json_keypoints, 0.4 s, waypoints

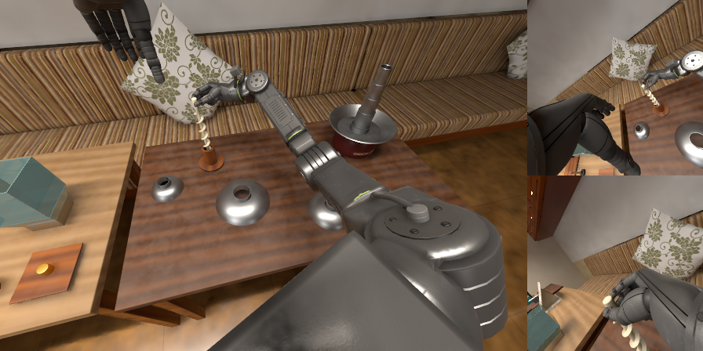R 697 -211 269, 8 94 -34, 100 -8 0, 11, tips 14 30 105, 18 54 105, 3 53 102, -8 34 55, -18 33 50. L 470 -93 484, 0 0 -100, -100 0 0, 81, tips 13 10 103, 18 -89 104, 3 -90 105, -11 -90 102, -24 -88 86. Camera 116 -46 609, 52 -37 -77, -58 -81 0
{"right": {"points": [687.6, -324.0, 310.1, 681.4, -210.2, 269.5, 712.5, -212.8, 269.5], "thumb": [14.2, 30.1, 105.0], "index": [18.4, 54.5, 104.7], "middle": [2.5, 53.4, 102.4], "ring": [-8.4, 33.9, 55.3], "little": [-17.9, 33.0, 50.2]}, "left": {"points": [470.0, -92.8, 603.6, 419.5, -92.6, 483.7, 520.1, -92.5, 483.5], "thumb": [12.7, 10.3, 103.3], "index": [17.7, -89.0, 104.3], "middle": [3.3, -89.5, 105.2], "ring": [-10.5, -90.1, 102.1], "little": [-23.7, -87.9, 85.7]}}

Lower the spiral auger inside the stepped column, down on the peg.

{"right": {"points": [688.0, -324.2, 333.8, 687.4, -210.9, 293.2, 707.4, -212.5, 293.2], "thumb": [14.4, 47.6, 98.9], "index": [17.8, 47.9, 102.8], "middle": [3.2, 45.9, 98.7], "ring": [-8.4, 33.9, 55.1], "little": [-18.0, 33.3, 49.7]}, "left": {"points": [470.0, -93.1, 627.9, 419.5, -93.0, 508.0, 520.1, -92.9, 507.8]}}
